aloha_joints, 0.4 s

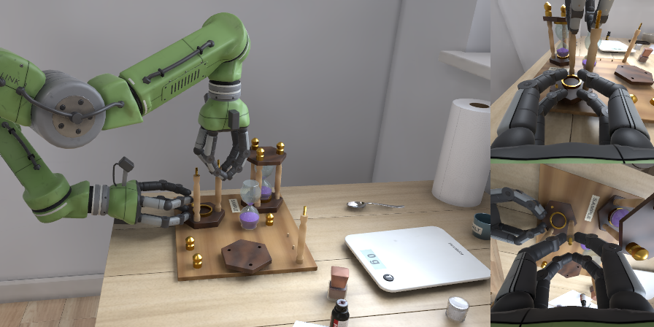R joints -32 27 17 67 124 143 140, 516 78 126, 0 0 -100, 96 29 0, 8, tips 18 -14 146, 18 10 147, -18 5 146, -18 -6 146. L joints -51 -37 30 73 67 66 5, 438 85 49, 98 11 -16, 11 -99 1, 13, tips 18 15 146, 18 -15 146, -18 -15 147, -18 15 146. Torso joints 717. Base. Camera 414 -733 506, 16 90 -41, 99 -16 4
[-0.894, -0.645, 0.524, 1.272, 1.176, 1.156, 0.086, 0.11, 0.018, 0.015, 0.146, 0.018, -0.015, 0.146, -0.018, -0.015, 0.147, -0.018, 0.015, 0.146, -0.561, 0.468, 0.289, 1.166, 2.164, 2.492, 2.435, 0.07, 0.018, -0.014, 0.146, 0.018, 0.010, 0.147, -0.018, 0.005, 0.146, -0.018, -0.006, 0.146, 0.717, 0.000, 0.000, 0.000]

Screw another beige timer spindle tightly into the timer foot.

[-0.887, -0.642, 0.516, 1.261, 1.188, 1.145, 0.097, 0.11, 0.018, 0.015, 0.146, 0.018, -0.015, 0.147, -0.018, -0.017, 0.147, -0.018, 0.017, 0.147, -0.562, 0.478, 0.312, 1.115, 2.190, 2.455, 2.142, 0.11, 0.018, -0.017, 0.147, 0.018, 0.013, 0.147, -0.018, 0.008, 0.146, -0.018, -0.009, 0.146, 0.717, 0.000, 0.000, 0.000]
